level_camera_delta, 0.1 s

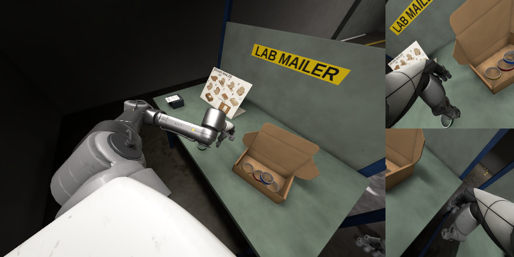R 551 589 -5, 0 100 1, 75 0 67, 50, tips 13 18 134, 25 84 136, 7 84 135, -11 84 131. L 165 526 426, 0 100 0, -69 0 -72, 83, tips 11 -1 134, 25 -101 136, 7 -101 136, -11 -101 132. Base. Camera 1566, 0 72 70, 100 0 0

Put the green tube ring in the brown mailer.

R500500500500500500501t500500500i500500499m500500500r500500500 L471534528500500500501t500500500i500500500m500500500r500500500 B500500500
